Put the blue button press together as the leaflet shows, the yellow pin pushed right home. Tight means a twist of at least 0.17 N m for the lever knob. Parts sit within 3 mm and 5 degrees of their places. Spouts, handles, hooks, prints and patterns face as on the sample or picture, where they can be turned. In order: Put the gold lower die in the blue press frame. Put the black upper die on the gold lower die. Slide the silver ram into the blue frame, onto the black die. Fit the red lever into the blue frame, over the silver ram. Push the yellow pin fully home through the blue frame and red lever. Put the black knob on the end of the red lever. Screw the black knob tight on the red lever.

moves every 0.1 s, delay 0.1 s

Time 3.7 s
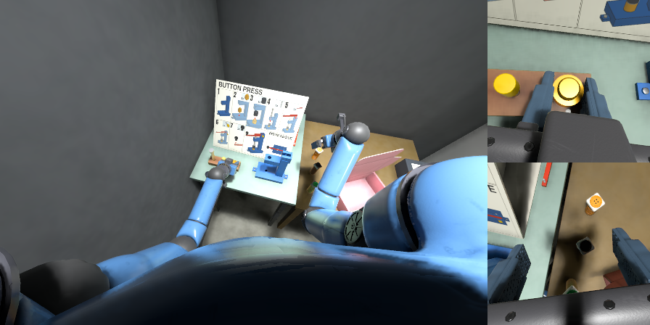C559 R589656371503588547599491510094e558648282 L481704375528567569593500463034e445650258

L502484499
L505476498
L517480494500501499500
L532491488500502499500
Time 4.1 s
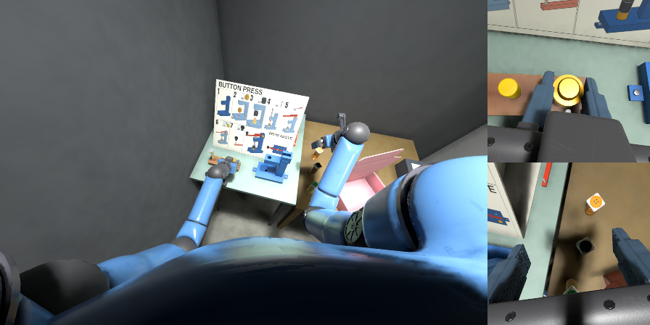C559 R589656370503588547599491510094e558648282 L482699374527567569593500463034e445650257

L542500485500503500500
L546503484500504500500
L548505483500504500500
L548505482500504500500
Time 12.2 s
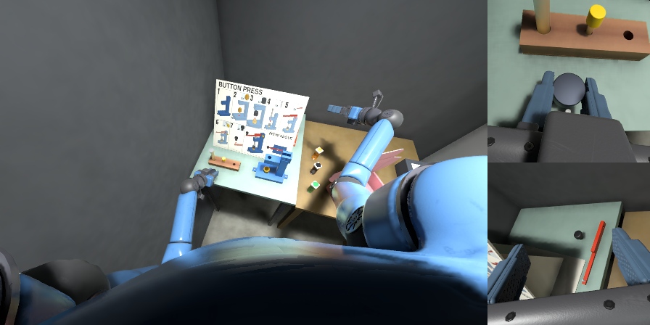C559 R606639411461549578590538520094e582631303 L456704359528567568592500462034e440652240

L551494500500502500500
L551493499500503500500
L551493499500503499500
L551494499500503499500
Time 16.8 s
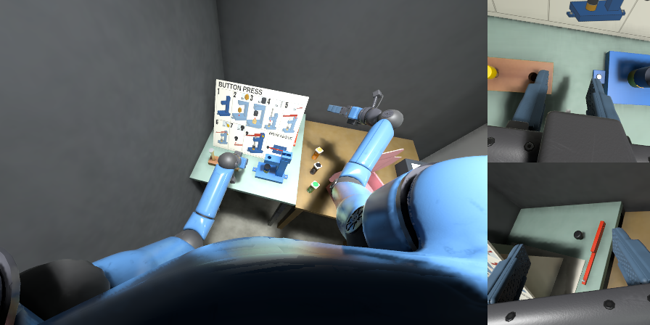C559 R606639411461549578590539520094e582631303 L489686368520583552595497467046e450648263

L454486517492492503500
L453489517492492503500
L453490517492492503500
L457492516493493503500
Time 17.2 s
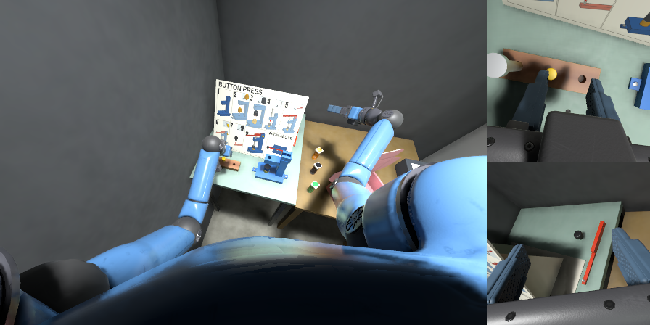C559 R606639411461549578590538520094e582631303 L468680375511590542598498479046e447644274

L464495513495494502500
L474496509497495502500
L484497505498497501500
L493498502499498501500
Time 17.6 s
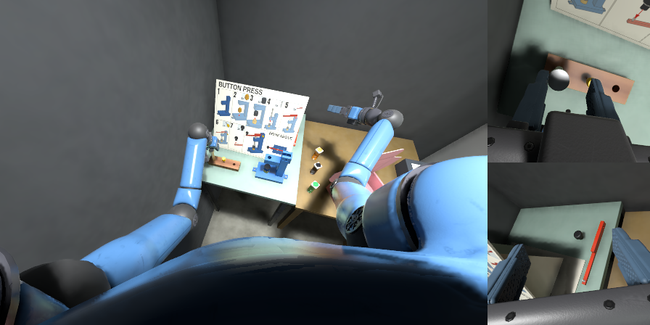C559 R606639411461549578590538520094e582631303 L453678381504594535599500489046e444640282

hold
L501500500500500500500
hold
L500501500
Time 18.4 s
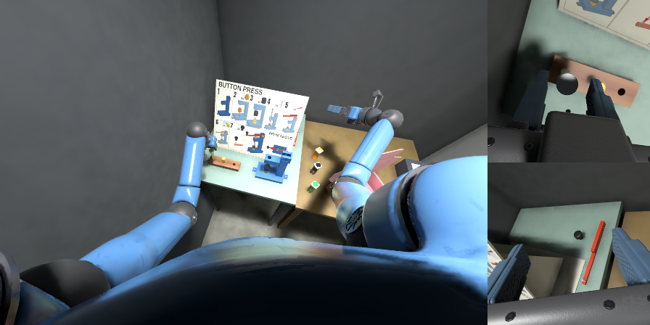C559 R606639411461549578590538520094e582631303 L451679382503594534600500490046e443640283

L500516500
L500510499
L500505499
hold
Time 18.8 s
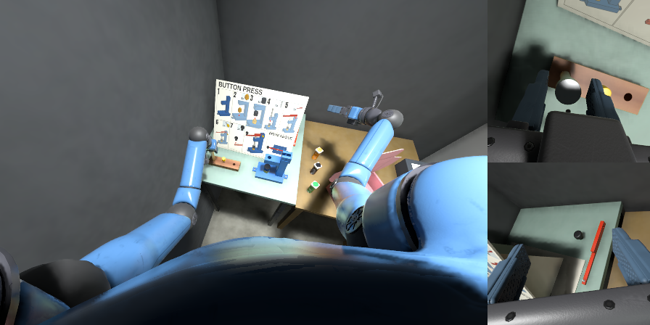C559 R606639411461549578590538520094e582631303 L451686382503594534600500490046e443640282

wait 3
L500499500500500500460
L500499500500500500460
L500499500500500500460
hold
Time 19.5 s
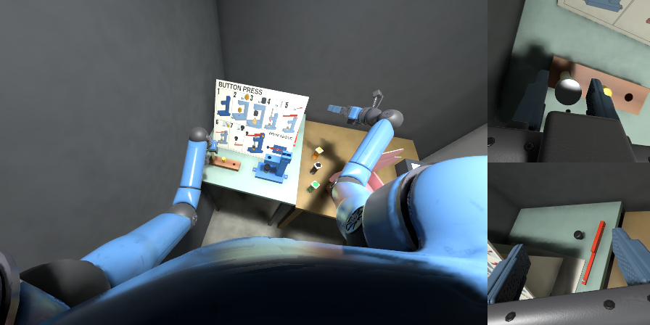C559 R606639411461549578590538520094e582631303 L451687382503594534600500490042e443640282

L500500500500500500465
hold
L500497500
L500492500
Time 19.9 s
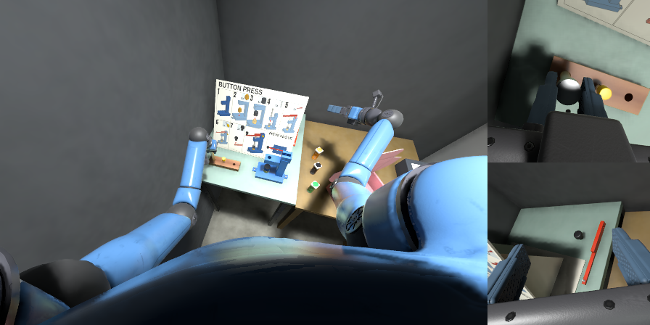C559 R606639411461549578590538520094e582631303 L451687382503594534600500490027e443640283

L500485500
L500479499
L505474498500501500500
L515471496500503500500
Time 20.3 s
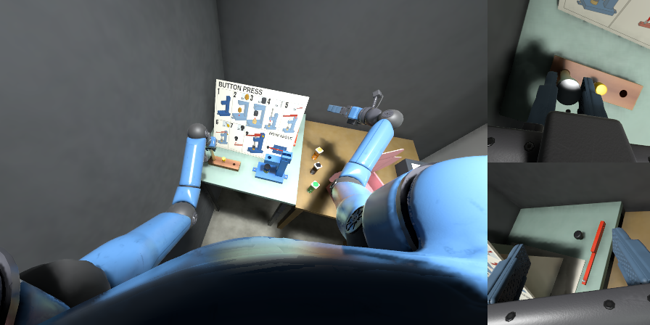C559 R606639411461549578590538520094e582631303 L451680382503594534599500490027e443640283

L527472494500506500500
L539475491500508500500
L546478489499509500500
L548479488499510500500
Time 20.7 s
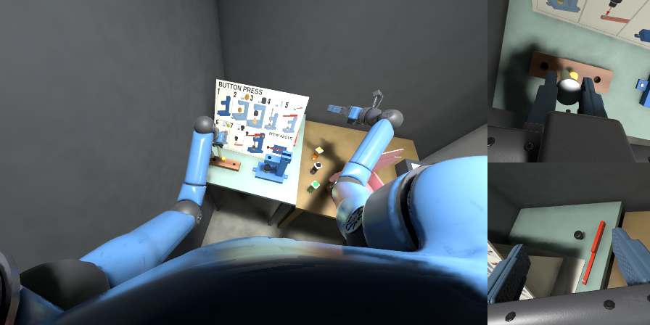C559 R606639411461549578590538520094e582631303 L465668379507594533598500480027e447639284

L548479489500510500500
L548479489500510500500
L548479489500510500500
L547479488500510500500
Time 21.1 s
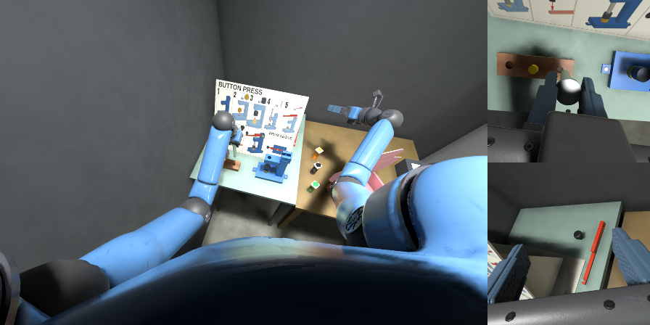C559 R606639411461549578590538520094e582631303 L486659374511594531594500466027e455637286

L547479488500509500500
L548479488500509499500
L548479489500510499500
L547479489500510499500
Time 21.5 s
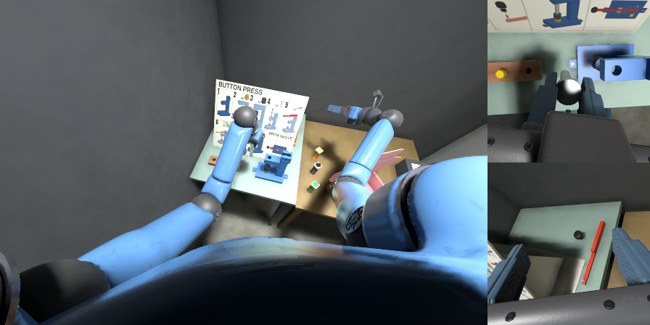C559 R606639411461549578590538520094e582631303 L505651369515594530589500454027e465633288

L544482489500509500500
L538487490501508500500
L526495493501506499500
L512505497
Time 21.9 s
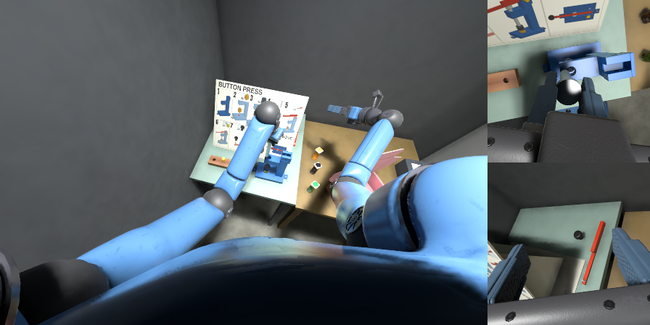C559 R606639411461549578590538520094e581631303 L524644365519594528582501442027e474627290

L502508499
hold
L499500500
hold
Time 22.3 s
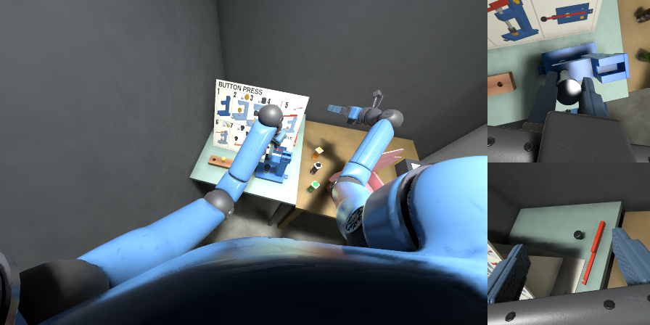C559 R606639411461549578590538520094e582631303 L527646364521594528580500440027e475627289

hold
L500501500
L500503500
L499508500
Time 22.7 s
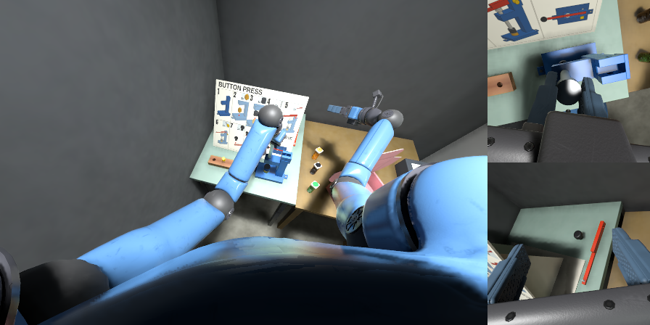C559 R606639411461549578590539520094e581631303 L527647365520594528580500440027e475628289

L499513500
L500520499
L500526499
L500529499
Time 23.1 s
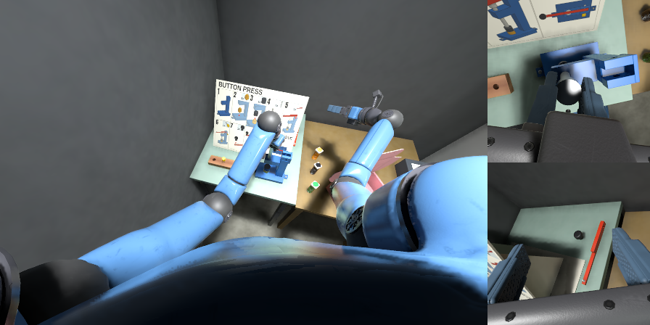C559 R606639411461549578590538520094e582631303 L527655365520594527580500440027e474629288

L500529499
L500526499
L499521500
L499515499
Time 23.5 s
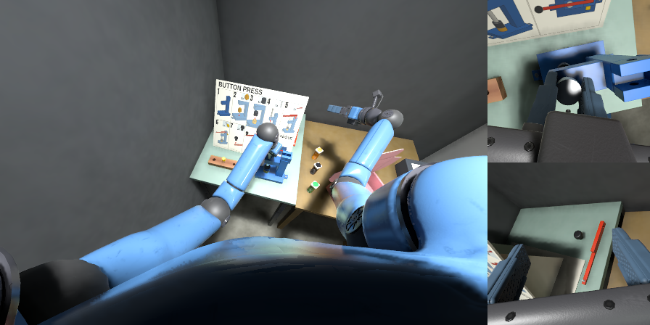C559 R606639411461549578590538520094e582631303 L527667365520594527580500440027e472632285

L500509499
hold
L500501500
hold
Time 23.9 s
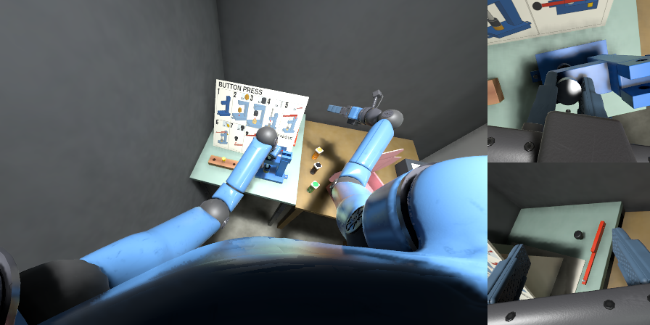C559 R606639411461549578590538520094e582631304 L527670365520594528580500440027e472633284

hold
L500502500500500500512
hold
hold
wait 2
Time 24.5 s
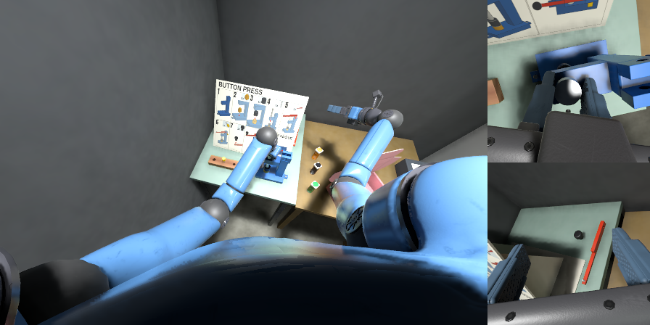C559 R606639411461549578590538520094e582631304 L527671365520594528580500440039e471633284

hold
hold
hold
hold
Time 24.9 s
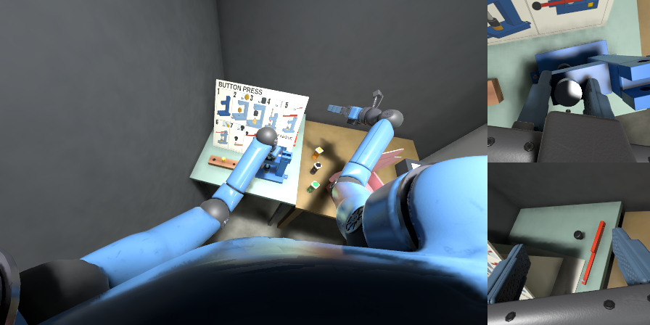C559 R606639411461549578590539520094e582631303 L527671365520594528580500440039e471633284

R501498494499501499500 L500492499
R503496486499503498500 L498484499500500500491
R506493474498505497500 L490478498500499500500
R509489463497506495500 L479475496500498500500
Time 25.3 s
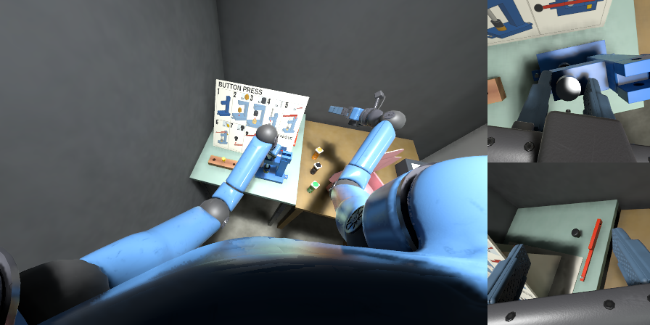C559 R607638406465551579591537517094e581633301 L527666364520594528580500441039e471633284

R511485454497508494500 L465477494501497500500
R512484449498509494500 L454482493502495499500
R511485448498509493500 L449484493502494499500
R512485448498509493500 L448484495502494500500
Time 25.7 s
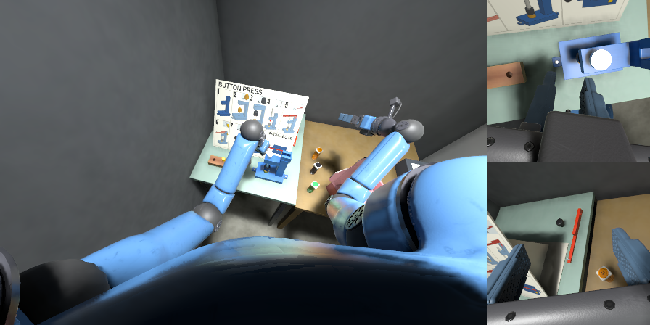C559 R612632386480556580596529504094e577640291 L510657362520593531584500446030e465637282

R513485449498510493500 L448485497503493500500
R514485449498510494500 L449486499504493500500
R514484448499509494500 L448486500504492500500
R513484449499509493500 L448486501504491499500
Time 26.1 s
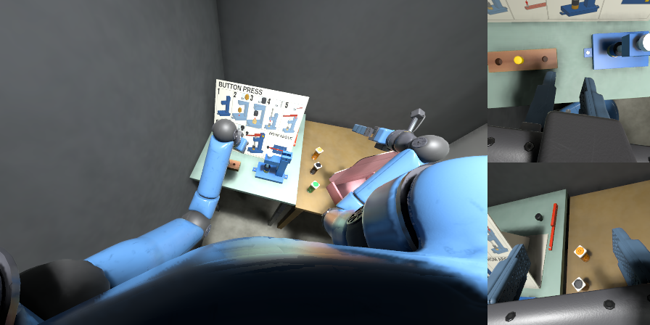C559 R618625363498559581598519489094e574644280 L488650361517591538589502454030e456642277

R512485452499509494500 L448486503505491499500
R510487458500508495500 L447486505505491499500
R507491471500506496500 L447486506506491499500
R505494483500503497500 L448487507506490499500
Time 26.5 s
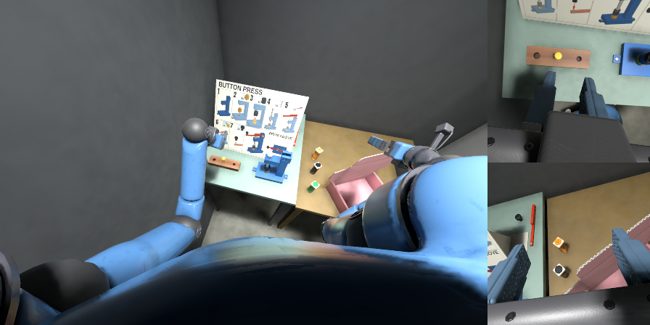C559 R623619344514559580597510476094e572647273 L464644362513587547594503467030e447644275

R503497492 L453488507506491499500
L459489506505492498500
L471492504504494499500
L482494503503497500500
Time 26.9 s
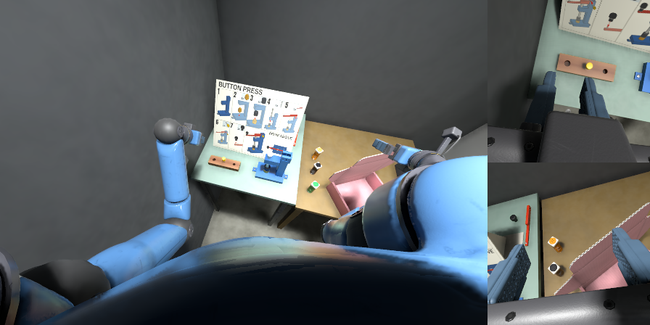C559 R624618340516558580596508474094e572647271 L445639364509583555598503480030e440645274

L492497501
L498499500
L500500500500499500500
hold
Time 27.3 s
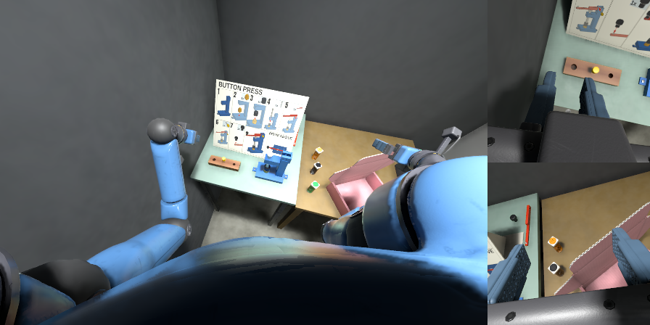C559 R624618341516558580596508474094e572647271 L441638365508582557598503481030e439645274

R500500500
hold
R500500500500501500500 B501496496
B502488489
B504479481
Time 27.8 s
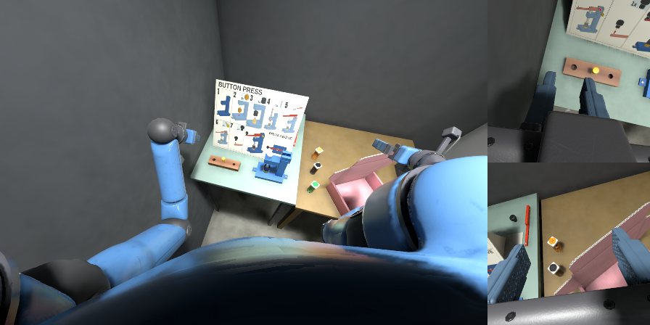C559 R625618341517558580596508474094e572647271 L442638365508582557598503482030e440645274

B506471474
B507463467
B508456461
B508451456
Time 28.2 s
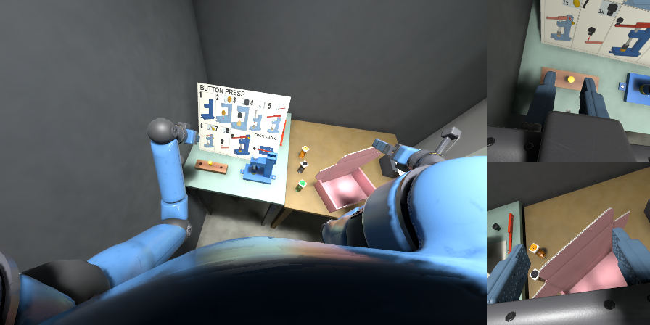C559 R625618341517558579596508474094e573647271 L442638365508582557598503482030e440645274

R501500499 B509447452
B509444449
B509441447
B509439445
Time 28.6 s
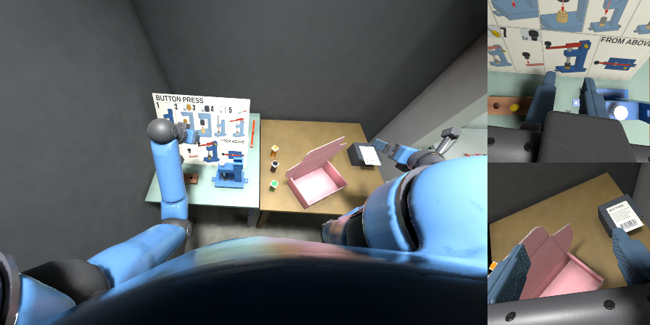C559 R624618341517558579596508474094e572647271 L442638365508582557598503482030e439645274

B510439445
B510441446
B509443449
B508447452
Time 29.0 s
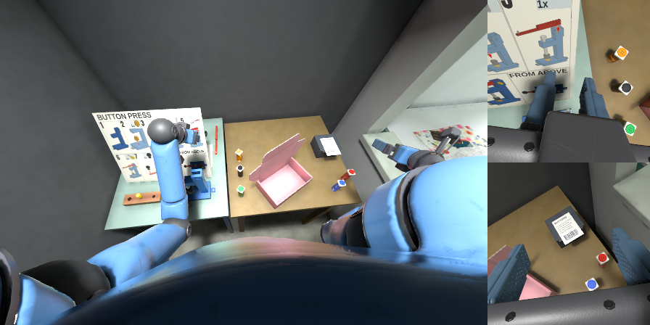C559 R624618340517558579596508474094e575647270 L441638365508582557598503482030e443645276

B508452456
B508458461
B507464467
B505471474
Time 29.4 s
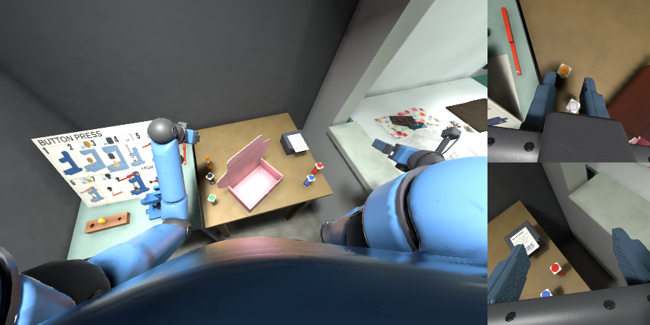C559 R624618341517558579596509474094e574647271 L441638365507582557598503482030e441645275

B504479480
B503488488
hold
hold
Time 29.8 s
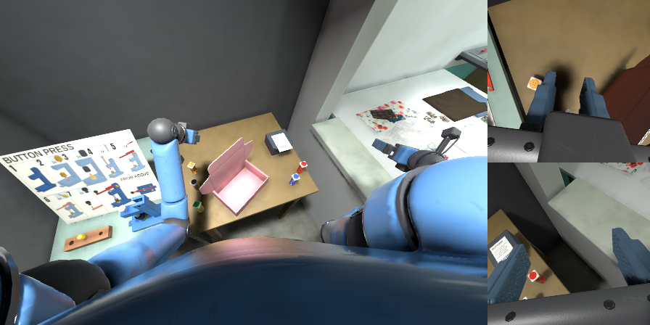C559 R624619340516559579596509474094e570647270 L441638365507582557598504482030e437645273

hold
hold
hold
hold
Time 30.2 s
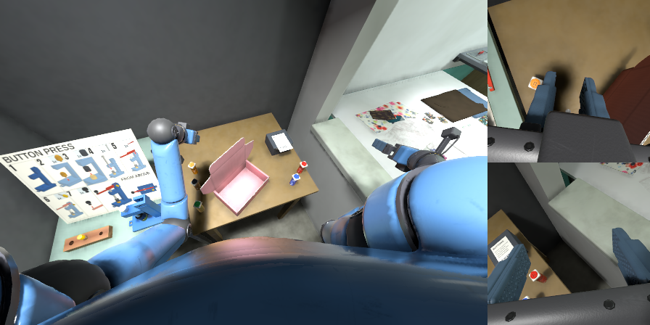C559 R625618341517558580596508474094e573647271 L442638365508582557598503482030e440645274

hold
hold
hold
hold
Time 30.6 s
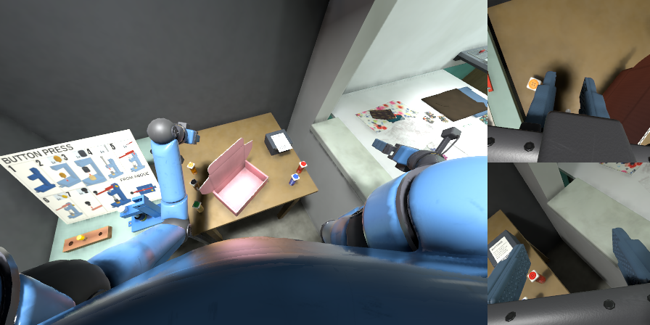C559 R624618341517558579596508474094e571647271 L441638365508582557598503482030e438645273

R499502500 L499503500
R501510500e499509500 L501509500e500509499
R501518500e500518500 L501517500e500518500
R501523500e499522499 L501523500e500522499
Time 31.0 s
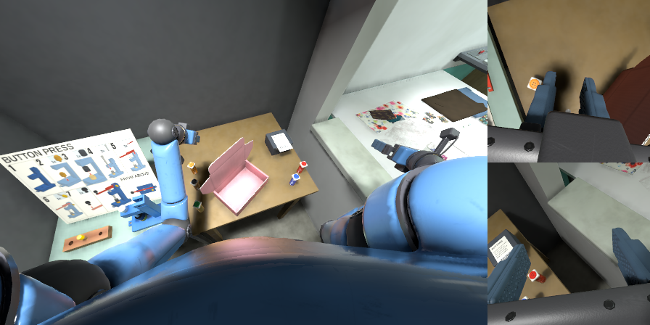C559 R624619341517558579596508474094e571647271 L442639365508582557598503482030e439645273

R500523500e498521499 L500523500e500521498
R499522500e498521499 L499522500e500521498
R499517500e502520501 L499518500e500520502
R500509500e506515503 L500510499e500515504
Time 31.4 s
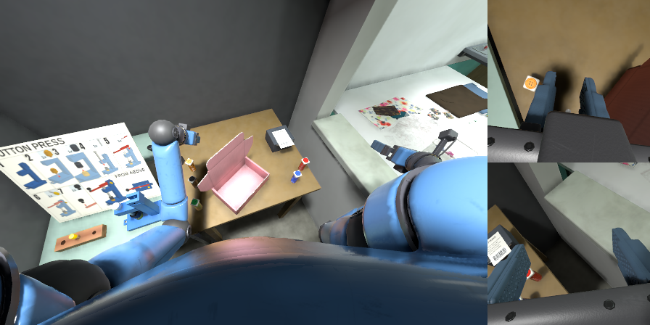C559 R624620341517558579596508474094e570648270 L441640365508582557598503482030e439645272

hold
hold
R500500499 L500499500
hold
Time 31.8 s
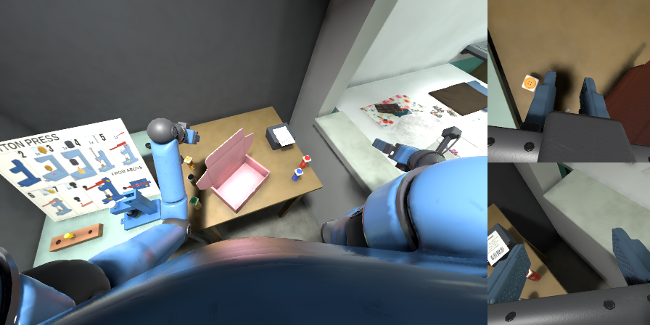C559 R624618341517558580596508474094e572647271 L441638365508582557598503482030e439645274

hold
L497502501
L492506504499498501500
L484512508498496501500
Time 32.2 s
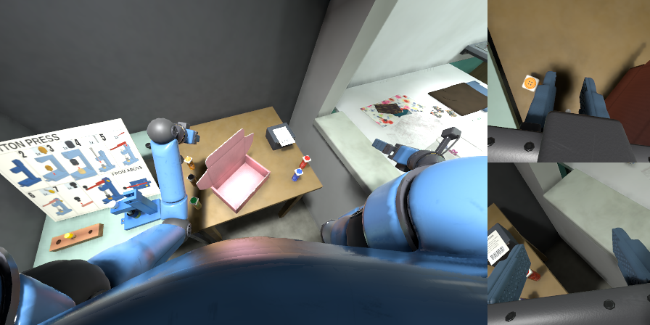C559 R624618341517558579596508474094e572647271 L441638365508582557598503482030e439645274

L474518513497495502500
L465524516497493503500
L460528518496492503500
L459529519496491503500
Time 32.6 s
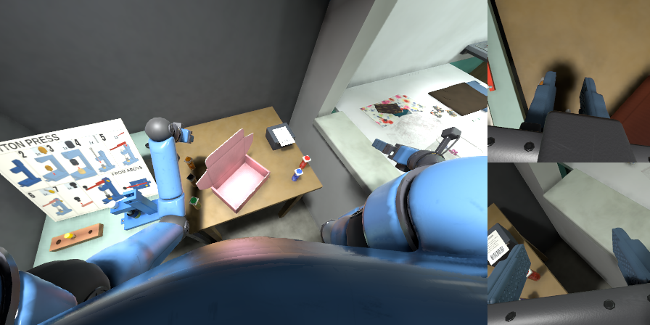C559 R624618341517558579596508474094e572647271 L432644369502584554599505488030e436644275

L459528520497491504500
L458529520497491504500
L458529519497491504500
L459529519497491505500
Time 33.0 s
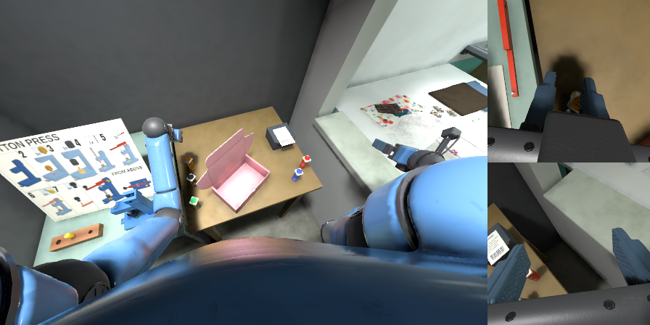C559 R624618341517558579596508474094e572647271 L414657378491587549600509501030e432641280

L458528520498491505500
L458528520498491505500
L458528520498491505500
L461526518498491504500
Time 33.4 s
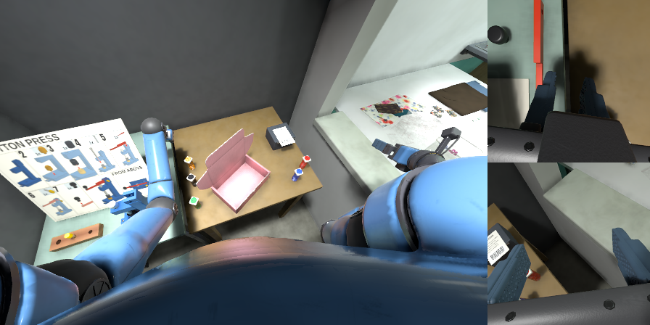C559 R624618341517558579596508474094e572647271 L393672388478588542597517515030e427636288

L465524517499492504500
L473518513500494504500
L482511508500496503500
L491505504
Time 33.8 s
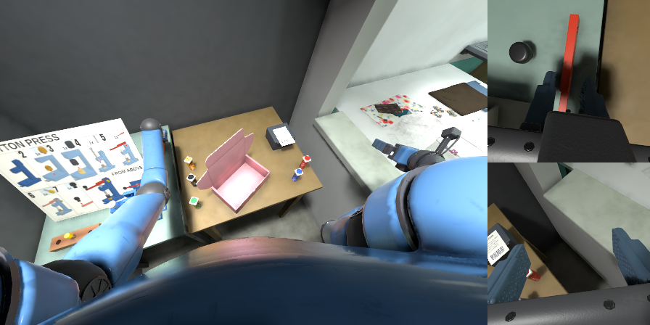C559 R624618341517558579596508474094e572647271 L378683395468588537594523526030e421628297

hold
hold
hold
hold
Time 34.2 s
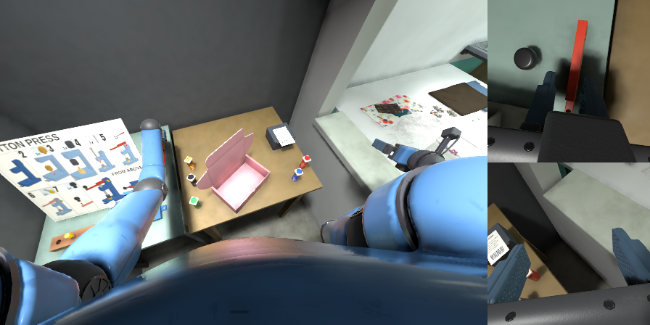C559 R624618341517558579596508474094e572647271 L376684396467587536593524527030e420626299

hold
L500506500
L500513500
L499520500
L499523500
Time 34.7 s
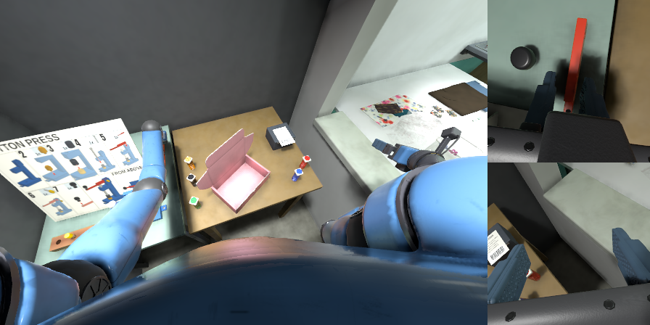C559 R624618341517558579596508474094e572647271 L376687396467587536593524527030e420625299

L500520500
L500513500
L500505500
L500501499
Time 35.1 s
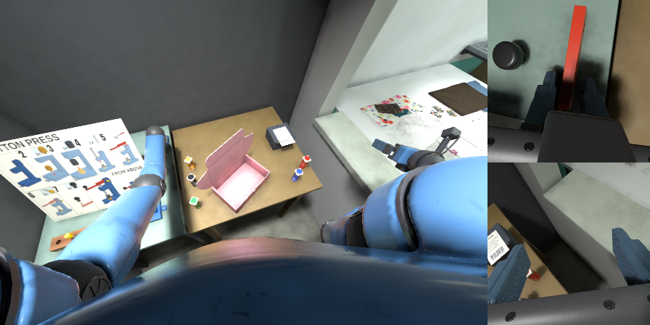C559 R624618341517558579596508474094e572647271 L375695396467587536593524527030e419623301

hold
hold
L500500500500499500470
hold
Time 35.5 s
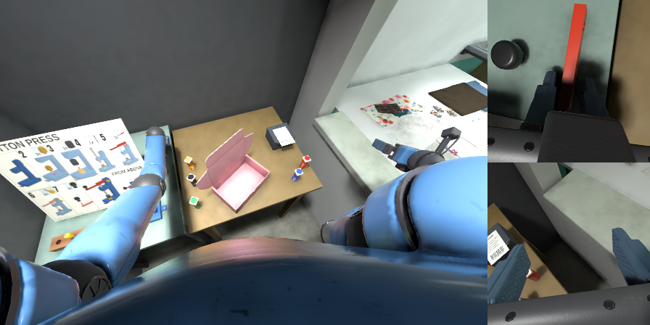C559 R624618341517558579596508474094e572647271 L375696396467587536593524527030e419623301

hold
hold
hold
hold
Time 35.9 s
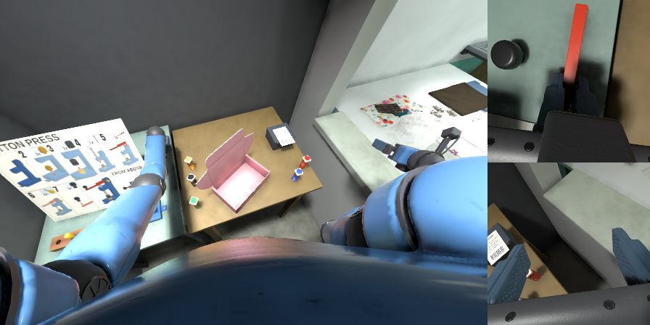C559 R624618341517558579596508474094e572647271 L375696396466587536593524528012e419623302

L500498500
L502488500499501500500
L506477501498503500500
L521472503494510500500
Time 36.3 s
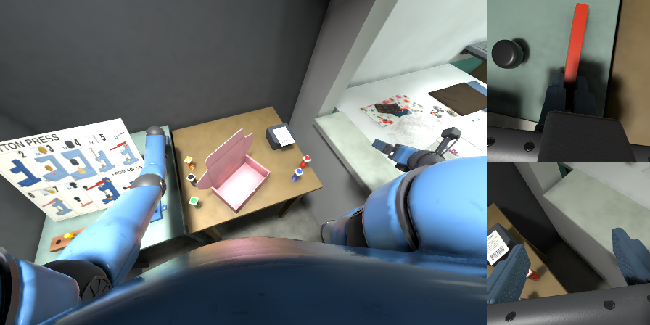C559 R624618341517558579596508474094e572647271 L376695396467587535593524528012e420624301

L537471505489517500500
L547472506487521500500
L550473507487523500500
L550473507487524499500
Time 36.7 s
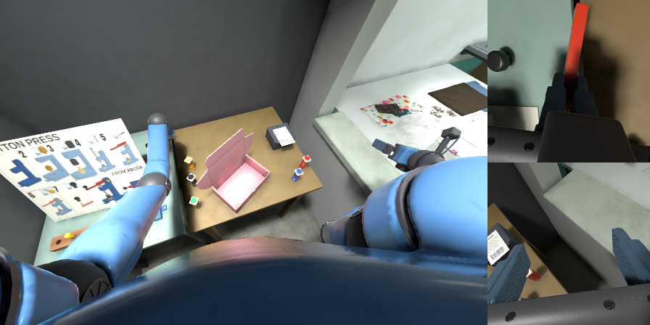C559 R624618341517558579596508474094e572647271 L390682398474592529596526502012e424623303

L550472507487524498500
L550472506489524497500
L550473505490524497500
L551473504492523496500
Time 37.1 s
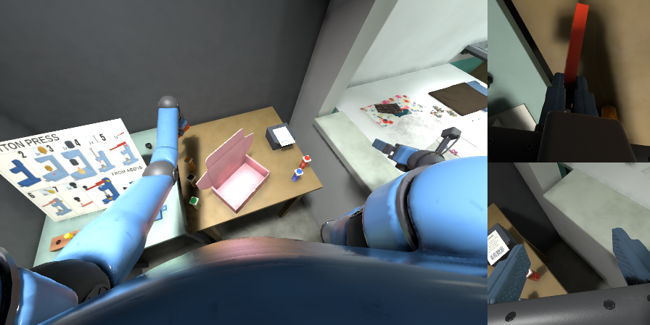C559 R624618341517558579596508474094e572647271 L412671401486597519591521463012e431616310

L551473503494522496500
L550474500495521495500
L550474499496520495500
L549473498498519495500
